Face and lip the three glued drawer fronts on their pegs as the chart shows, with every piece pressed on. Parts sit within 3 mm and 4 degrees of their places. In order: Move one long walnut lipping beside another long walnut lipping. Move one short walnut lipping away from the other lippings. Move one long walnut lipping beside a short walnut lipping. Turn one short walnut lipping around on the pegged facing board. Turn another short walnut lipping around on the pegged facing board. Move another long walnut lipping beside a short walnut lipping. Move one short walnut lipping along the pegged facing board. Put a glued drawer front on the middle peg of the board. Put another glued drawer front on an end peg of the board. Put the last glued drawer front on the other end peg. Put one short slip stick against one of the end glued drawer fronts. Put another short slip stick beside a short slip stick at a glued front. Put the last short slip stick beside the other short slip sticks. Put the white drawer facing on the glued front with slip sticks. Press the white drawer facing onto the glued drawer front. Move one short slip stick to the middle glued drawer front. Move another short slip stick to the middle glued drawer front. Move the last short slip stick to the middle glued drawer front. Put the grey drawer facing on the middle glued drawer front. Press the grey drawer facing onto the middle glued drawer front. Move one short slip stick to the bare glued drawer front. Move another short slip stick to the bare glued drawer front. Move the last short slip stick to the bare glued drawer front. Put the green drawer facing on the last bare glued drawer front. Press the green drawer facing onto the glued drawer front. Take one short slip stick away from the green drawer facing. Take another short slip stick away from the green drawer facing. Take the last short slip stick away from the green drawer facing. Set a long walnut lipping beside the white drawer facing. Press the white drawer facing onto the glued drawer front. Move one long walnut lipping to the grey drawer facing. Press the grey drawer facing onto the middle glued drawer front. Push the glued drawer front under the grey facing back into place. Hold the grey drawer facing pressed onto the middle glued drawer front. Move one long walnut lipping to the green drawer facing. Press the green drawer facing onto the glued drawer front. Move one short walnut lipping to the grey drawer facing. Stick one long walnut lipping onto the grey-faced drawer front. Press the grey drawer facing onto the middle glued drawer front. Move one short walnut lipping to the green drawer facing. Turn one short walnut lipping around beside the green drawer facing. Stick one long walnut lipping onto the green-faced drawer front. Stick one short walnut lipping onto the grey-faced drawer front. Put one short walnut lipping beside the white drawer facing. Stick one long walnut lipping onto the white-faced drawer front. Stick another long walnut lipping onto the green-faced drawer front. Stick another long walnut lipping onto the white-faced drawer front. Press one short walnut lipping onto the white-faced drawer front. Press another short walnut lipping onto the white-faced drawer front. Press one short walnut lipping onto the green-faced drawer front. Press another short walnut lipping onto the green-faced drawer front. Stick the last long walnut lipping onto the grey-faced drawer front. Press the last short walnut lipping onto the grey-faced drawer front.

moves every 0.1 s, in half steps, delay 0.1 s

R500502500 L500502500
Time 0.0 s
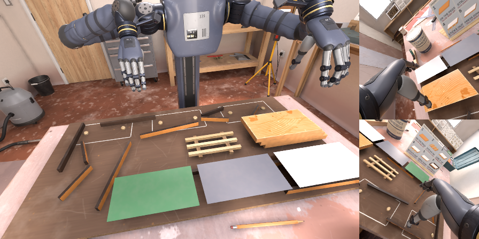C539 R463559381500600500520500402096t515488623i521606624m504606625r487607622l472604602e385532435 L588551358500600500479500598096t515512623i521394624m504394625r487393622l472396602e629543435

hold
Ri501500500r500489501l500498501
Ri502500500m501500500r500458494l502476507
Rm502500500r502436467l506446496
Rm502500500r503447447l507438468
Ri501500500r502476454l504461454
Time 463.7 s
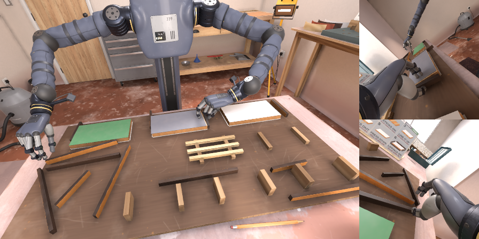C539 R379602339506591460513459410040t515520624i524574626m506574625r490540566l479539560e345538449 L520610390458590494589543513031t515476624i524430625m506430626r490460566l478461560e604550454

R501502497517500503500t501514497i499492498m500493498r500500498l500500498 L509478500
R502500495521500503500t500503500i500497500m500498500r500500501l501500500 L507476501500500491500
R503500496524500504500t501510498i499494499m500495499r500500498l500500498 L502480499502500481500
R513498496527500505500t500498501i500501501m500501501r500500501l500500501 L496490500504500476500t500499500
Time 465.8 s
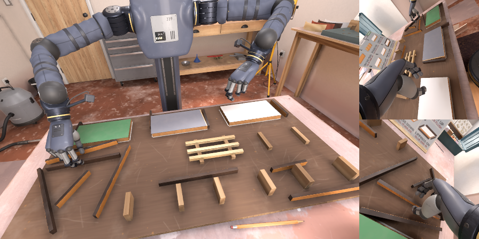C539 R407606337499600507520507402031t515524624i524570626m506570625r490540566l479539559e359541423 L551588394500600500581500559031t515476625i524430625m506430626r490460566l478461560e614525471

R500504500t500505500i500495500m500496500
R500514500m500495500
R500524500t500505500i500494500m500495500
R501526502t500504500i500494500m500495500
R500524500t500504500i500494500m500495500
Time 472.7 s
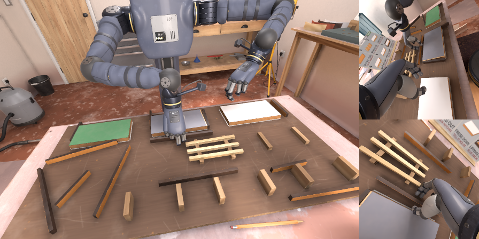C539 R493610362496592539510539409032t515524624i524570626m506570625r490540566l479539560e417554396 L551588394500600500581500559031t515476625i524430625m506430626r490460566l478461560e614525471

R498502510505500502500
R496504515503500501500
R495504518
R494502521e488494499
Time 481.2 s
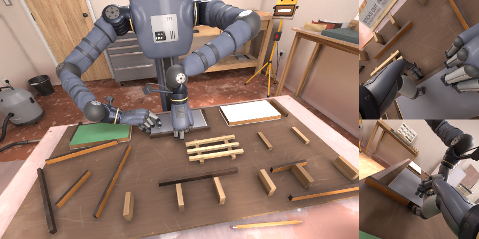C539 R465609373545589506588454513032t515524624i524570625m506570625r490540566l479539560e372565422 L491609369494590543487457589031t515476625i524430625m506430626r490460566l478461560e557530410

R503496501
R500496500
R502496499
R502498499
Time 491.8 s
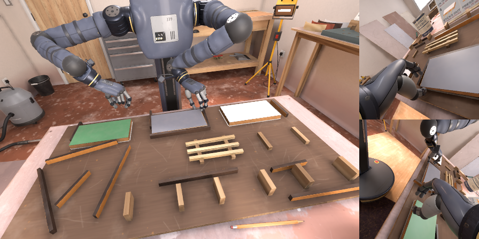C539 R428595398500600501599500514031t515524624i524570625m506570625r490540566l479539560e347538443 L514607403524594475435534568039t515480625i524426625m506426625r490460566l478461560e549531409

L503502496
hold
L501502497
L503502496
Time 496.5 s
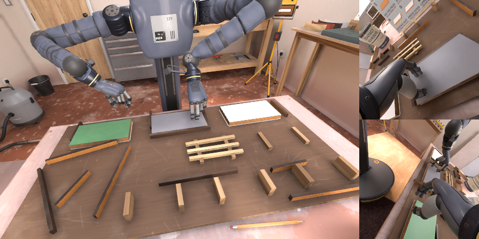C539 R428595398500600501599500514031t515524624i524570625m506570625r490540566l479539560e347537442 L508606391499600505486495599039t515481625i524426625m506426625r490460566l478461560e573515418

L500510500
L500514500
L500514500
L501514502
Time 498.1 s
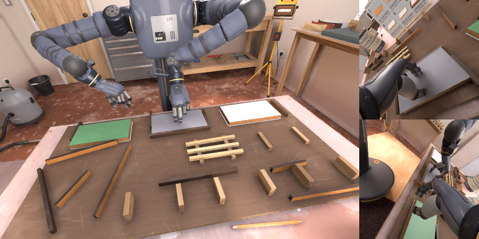C539 R429595398500600501599500514031t515524624i524570625m506570625r490540566l479539560e347538442 L490607388499600505485495599039t515481625i524428625m506426625r490460566l478461560e559520411

L501510502i500498500e503506501
L498498501e500494500
L491484500i500497500e500488500
L467484496i500499500e484510494
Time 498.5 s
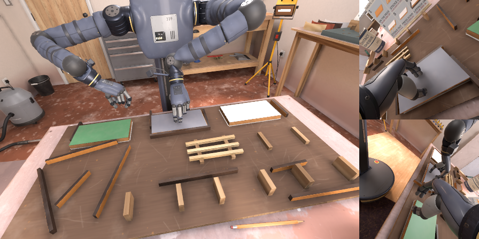C539 R428595398500600501599500514031t515524624i524570625m506570625r490540566l479539560e347537442 L490606388499600505486495599039t515481625i524427625m506426625r490460566l478461560e559522411

L443494492e461526488
L430500489e441520484
L433504490e440510487
L457512494e456506492
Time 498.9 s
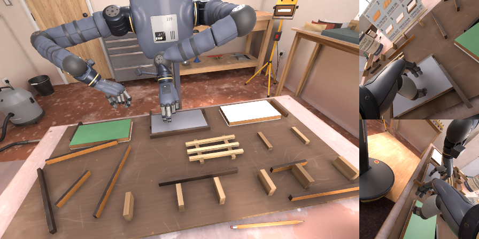C539 R428595398500600501599500514031t515524624i524570625m506570625r490540566l479539560e347537443 L477604387499600505486495599040t515481625i524426625m506426625r490460566l478461560e551525409

L483518497
L497520499
L502520499
hold
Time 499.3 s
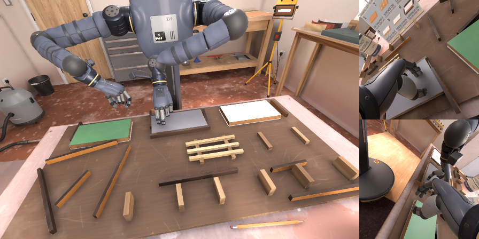C539 R428595398500600501599500514031t515524624i524570625m506570625r490540566l479539560e347537442 L473607386499600505486495599039t515481625i524427625m506426625r490460566l478461560e545528408

hold
Li500499501
L503512501m500499501
hold
Li500498501
R504502500 L503510501
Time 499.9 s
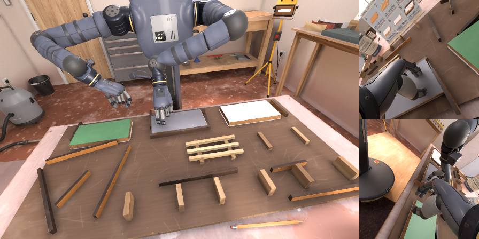C539 R428595398500600501599500514031t515524624i524570625m506570625r490540566l479539560e347537442 L473607386499600504486496599038t515481625i523428625m506427625r490460566l478461560e545528408

R526504503 L507492501i501497501m501499501
R550506507499498503500 L515472504
R575512512498498505500 L542458504500500500500i500499500
R595518516499500507500 L571458508497502499500i500501499m500500499e572458516
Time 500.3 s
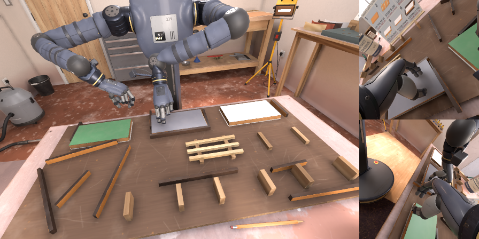C539 R433596399499600500599501515031t515524624i524570625m506570625r490540566l479539560e349540439 L474604386499600505485495599040t515481625i524425626m507426626r490460566l478461560e547526408

R602524517499500507500 L593462508496504500500e588452526
R594530514499500507500 L598468510496504500500e597458535
R565536511 L582476509496502500500e577470534
R532538507 L559488507
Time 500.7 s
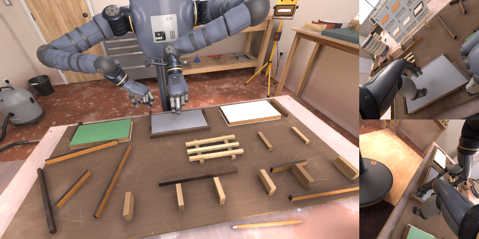C539 R456602403493600500599507515031t515524624i524570625m506570625r490540566l479539560e362551423 L494595388499600501488499599040t515481625i524426625m507426625r490460566l478461560e569517415

R511526504 L529494504
R501514502 L510500502
hold
R502502499 L502502499500502500500
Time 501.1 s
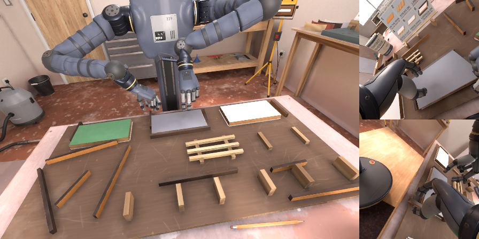C539 R458606404494600500599506515031t515524624i524570625m506570625r490540566l479539560e363553423 L500593389500600500488500599040t515481625i524426625m507426625r490460566l478461560e573516417

hold
L500502500
hold
hold
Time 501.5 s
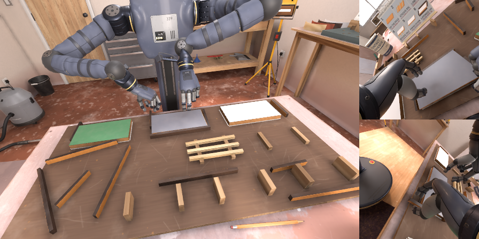C539 R458606404494600500599506515031t515524624i524570625m506570625r490540566l479539560e363553423 L500593389500600500489500599040t515481625i524426625m507426625r490460566l478461560e573516418

hold
L500504500
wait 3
R502514499499500503500t500504500i500495500m500495500
R502524499
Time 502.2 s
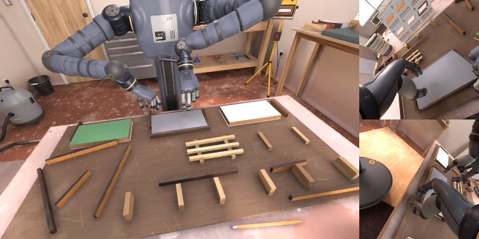C539 R458606404494600500599506515031t515524624i524570625m506570625r490540566l479539560e363553423 L500593389500600500489500599040t515481625i524426625m507426625r490460566l478461560e573516417

R503528501i500495500m500495500
R501524502498500501500t500503500i500495500m500495500
R500516500t500503500i500495500m500495500
Ri500495500m500495500
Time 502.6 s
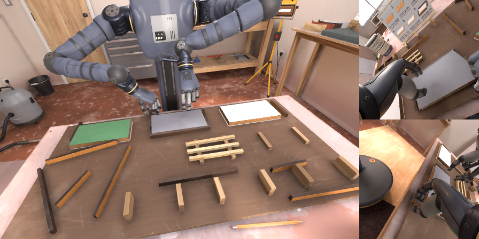C539 R458611404492600499599508515021t515528624i524564625m506564625r490540566l479539560e364555423 L500593389500600500489500599040t515481625i524426625m507426625r490460566l478461560e573516417

Rt499503500i500495500m500495500
Rt499503500i500495500m500495500
Rt500503500
Rt500504500
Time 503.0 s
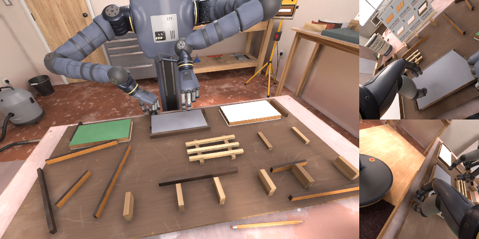C539 R458611403492600498599508515011t515532624i524558626m506558625r490540566l479539560e364555423 L500593389500600500489500599040t515481625i524426625m507426625r490460566l478461560e573516417

Rt500502500
R500500500t501506498i499496498m500496498l500500499
R496496500t501514495i498492497m499492496r500500497l500500497
R490492498t502519493i498490496m499490495
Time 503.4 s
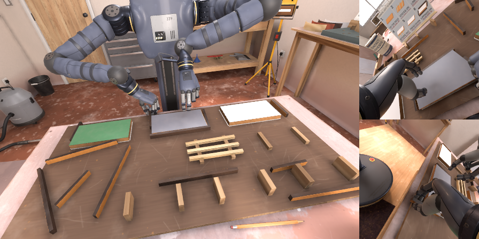C539 R458611404492600499599508515007t515534624i524555625m507556625r490540566l479539559e364555423 L500593389500600500489500599040t515481625i524426625m507426625r490460566l478461560e573516417

R493482499r500500497l501500497
R496472497t502519493i498490496m499490495r500500497l501501498
R489466486l501501498
R477472471r500500497l500500498
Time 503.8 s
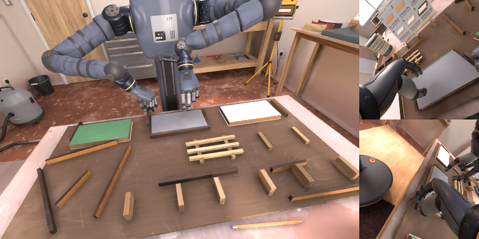C539 R456606403492600498599508515005t515535624i523555625m506555625r490540562l479540556e363553424 L500593389500600500489500599040t515481625i524426625m507426625r490460566l478461560e573516417

R464492453r500500497l500500498
R454512442
R458524451m500491496r500501498l500501498
R473530467
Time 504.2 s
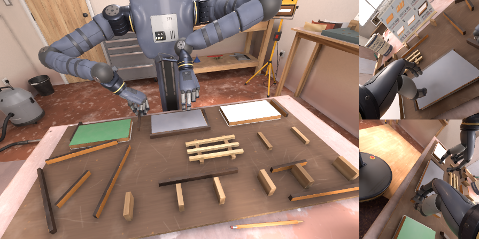C539 R448605392492600499599508515005t515535624i523555625m505555625r490540559l479540553e360550425 L500593389500600500489500599040t515481625i524426625m507426625r490460566l478461560e573516417

R487532482t502518494r500501498l500501498
R497530495
R500520500
R500510500t501516494i499491497m500492496r499502499l500501499
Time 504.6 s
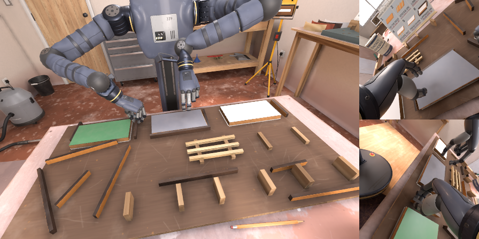C539 R445611389492600499599508515005t515535624i523555625m505555625r490541557l478541551e360551426 L500593389500600500489500599040t515481625i524426625m507426625r490460566l478461560e573516417

Rt501515494i499492497
Rt501514495
Ri498493497m500493496
hold
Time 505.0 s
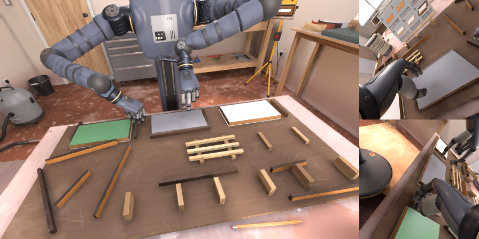C539 R445611389492600499599508515005t515535624i524555625m506555625r490542556l478542551e360552426 L500593389500600500489500599040t515481625i524426625m507426625r490460566l478461560e573516417

Rt501511496i499494498m500495497
Rt500504499i500498499m500498499
Rt500499500i500501500m500501500
Rt500498500i500502500m499502500
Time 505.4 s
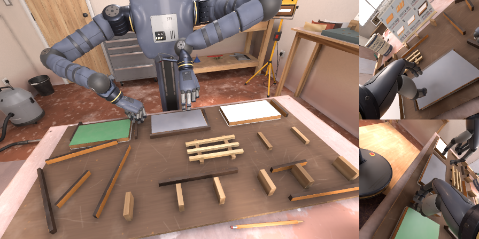C539 R445611389492600498599508515007t515534624i524555625m506556625r490542556l478542551e360552426 L500593389500600500489500599040t515481625i524426625m507426625r490460566l478461560e573516417

Rt500497500i500503500m499503500
Rt500496500i500504500m500504500
Rt500490500i500512500m500512500r500500503l500498503
Rt500493500i500511500r500499504l500499503
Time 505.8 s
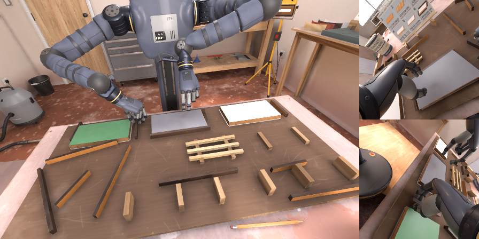C539 R445611389492600498599508515014t514530624i524559625m506560625r490542556l478542551e360552426 L500593389500600500489500599040t515481625i524426625m507426625r490460566l478461560e573516417

Ri500509500m500508500r500498507l501498506
Rt500496501r500499504l501499503
R502502499t501496501r500500504l501498504
R507502501501500502500t501495501r500500502l501499503
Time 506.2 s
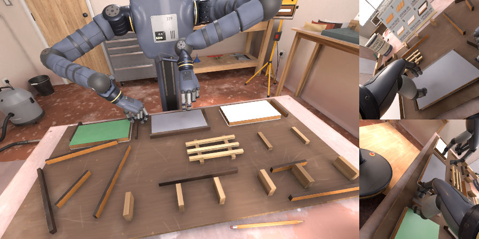C539 R445611389492600498599508515028t515527624i524570625m506569625r490541562l478540556e360552426 L500593389500600500489500599040t515481625i524426625m507426625r490460566l478461560e573516417

R512500503500500504500r500500502
R512498503498500510500r500500502
R508498503499500516500t500501500l500500501
R504496500498500519500r500499501
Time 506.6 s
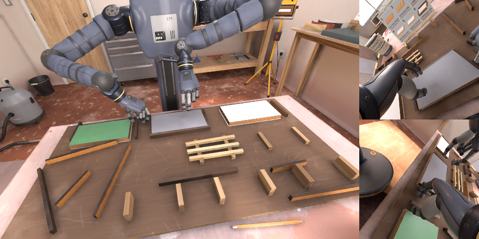C539 R447611390487599498598513515033t516522624i524570625m506569625r490541565l479539559e362552424 L500593389500600500489500599040t515481625i524426625m507426625r490460566l478461560e573516417

R504496498497500517500
R503498492496500515500
R500500487498500514500
R500502482498500514500
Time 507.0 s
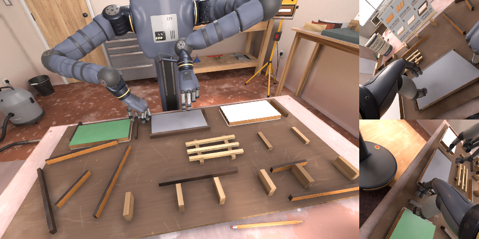C539 R447610388473596496595527514031t516524624i524570625m506569625r490540566l479539559e367552418 L500593389500600500489500599040t515481625i524426625m507426625r490460566l478461560e573516417

R500502478497500512500
R500502478499500512500
R500502478499500512500
R500504478499500512500
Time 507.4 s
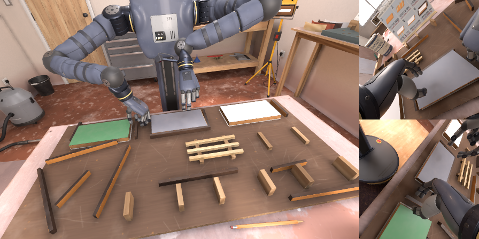C539 R446609384465594495593535514031t516524624i524570625m506569625r490540566l479539559e370552415 L500593389500600500489500599040t515481625i524426625m507426625r490460566l478461560e573516417

R498504479497500512500e519490480
R498502481498500510500e515486481
R494502483499500507500e510492488
R488504490498500505500
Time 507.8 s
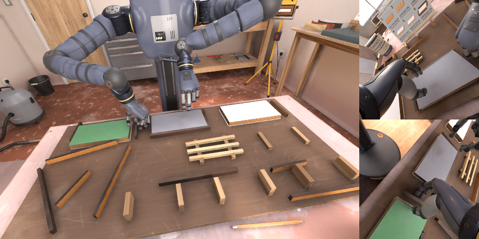C539 R445610379458591494590542513031t516524624i524570625m506569625r490540566l479539559e374550411 L500593389500600500489500599040t515481625i524426625m507426625r490460566l478461560e573516417

R482504495
R479504499
R481502498
R488502497
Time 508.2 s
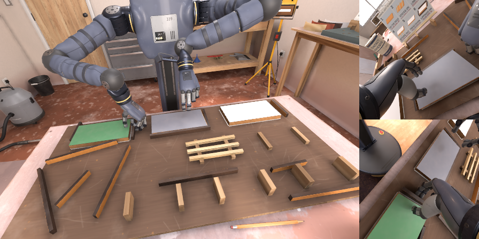C539 R441610378456590493589544513031t516524624i524570625m506569625r490540566l479539559e373550412 L500593389500600500489500599040t515481625i524426625m507426625r490460566l478461560e573516417

hold
hold
R500502500
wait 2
R504496500 L519502502502490499500t500496499i500503500m500504500
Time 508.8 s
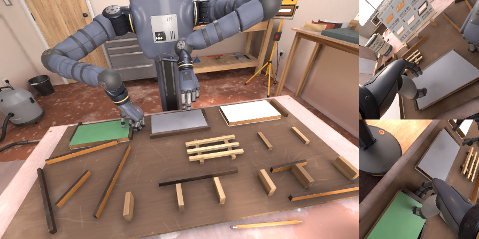C539 R440610378457590493589544513031t516524624i524570625m506569625r490540566l479539559e372549413 L500593389500600500489500599040t515481625i524426625m507426625r490460566l478461560e573516417

R509486500 L542500504504482500500t500494499i499501500m499502500
R509476500 L563498507508474503500t501485497i499506499m499506499r500500498l501499498e540490527
R505474502 L576498510508468503500t500498500i500501500m500501500r501500500l501500500e550488534
R501482502 L582498509508466503500t500490498i500506499m500506499r500500498l500500498e555492540
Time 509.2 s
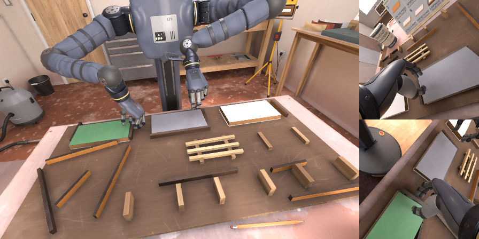C539 R441606378457590493589544513031t516524624i524570625m506569625r490540566l479539559e372549412 L510592390498600504474496596026t516471623i523430625m506430625r490460565l479461559e578515421

L582498509510466502500t499506502i500500501m500500501r500500501l500500501e557494544
L582500509511464504500t499505501e554494547
L584502508509464505500i500498501e554496552
L585504510509466505500e548500552
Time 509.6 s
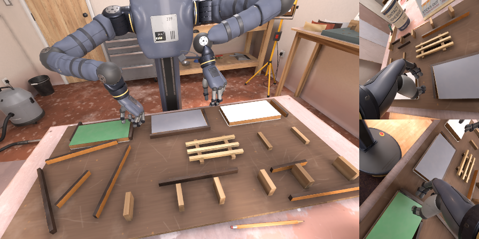C539 R441604378457590493589544513031t516524624i524570625m506569625r490540566l479539559e372547412 L528592393493599510449488585029t515474624i523431625m506431625r490460566l479461559e590515430

L585506510509466505500e550502556
L584508508507464505500e545506556
L582508509507464505500e541506556
L583510511507466505500e537506558
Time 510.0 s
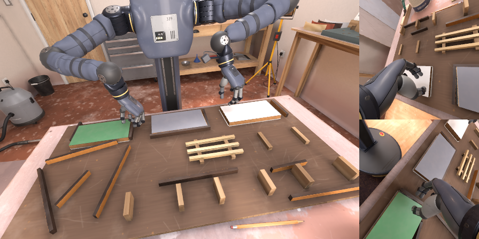C539 R441604378457590493589544513031t516524624i524570625m506569625r490540566l479539559e372547412 L548593395485598513427480566031t515476624i523430625m506431625r490460566l479461560e603516445

L585510510506466508500e534506561
L583512511506464508500
L583512511504464507500
L583514511504466507500
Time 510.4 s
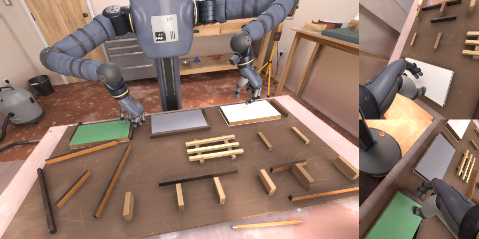C539 R441604378457590493589544513031t516524624i524570625m506569625r490540566l479539559e372548412 L564594397476596513415473546031t515476624i523430625m506431625r490460566l479461560e609518455

L583514511504466509500
L585516510504464509500
L584520512503464510500e514508547
L584522512502466508500e511504546
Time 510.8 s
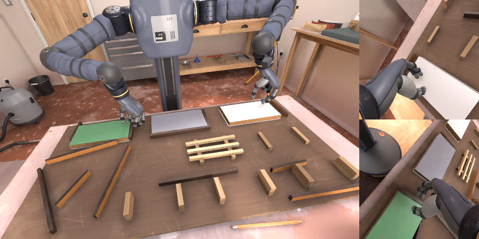C539 R441604378457590493589544513031t516524624i524570625m506569625r490540566l479539559e372548412 L582597400467594508408466521031t515476624i523430626m506431625r490460566l479461560e613521467

L584524512502466508500e509506536
L581524512500466509500
L577522512500468509500
L560522509501474506500
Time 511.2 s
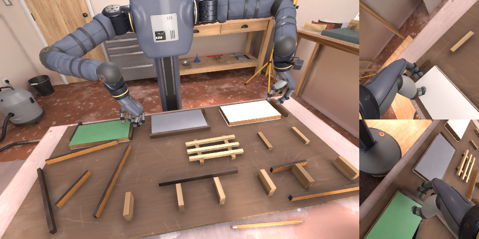C539 R441604378456590493589544513031t516524624i524570625m506569625r490540566l479539559e372547412 L601602402458591498409458495031t515476624i523430625m506431625r490460566l479461560e616524477

L540520505499482503500
L521514503498490501500
hold
L502502499
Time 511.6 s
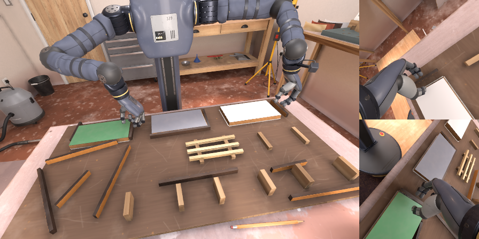C539 R441604378456590493589544513031t516524624i524570625m506569625r490540566l479539559e372547412 L607605403457590493411457487031t515476624i523430626m506431625r490460566l479461560e616524479

hold
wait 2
L502518499
L502532499502500499500
L495528498
